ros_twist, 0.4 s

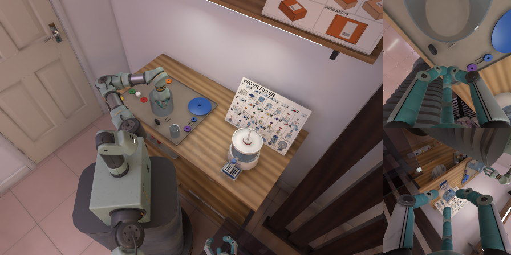R 355 -248 298, -1 76 -64, -1 64 76, 40, tips 0 -28 147, 24 14 147, -24 14 147. L 161 543 169, 0 0 -100, 77 64 0, 0, tips 0 8 147, 6 -3 147, -7 -4 148. Base. Camera 255 -423 1268, 4 59 -81, 100 -9 -2

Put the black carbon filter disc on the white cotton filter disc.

right_twist: {linear: {x: 0.000, y: 0.000, z: 0.000}, angular: {x: 0.00, y: 0.00, z: 0.00}}
right_gripper: {position: 0.040}
right_thumb: {thumb_x: 0.000, thumb_y: 0.000, thumb_z: 0.000}
right_index: {index_x: 0.000, index_y: 0.000, index_z: 0.000}
right_middle: {middle_x: 0.000, middle_y: 0.000, middle_z: 0.000}
left_twist: {linear: {x: -0.054, y: -0.021, z: -0.083}, angular: {x: 0.22, y: 0.20, z: 0.06}}
left_gripper: {position: 0.000}
left_thumb: {thumb_x: 0.000, thumb_y: 0.020, thumb_z: 0.003}
left_index: {index_x: 0.019, index_y: -0.012, index_z: 0.005}
left_middle: {middle_x: -0.021, middle_y: -0.010, middle_z: 0.004}
cmd_vel: {linear: {x: 0.000, y: 0.000}, angular: {z: 0.000}}
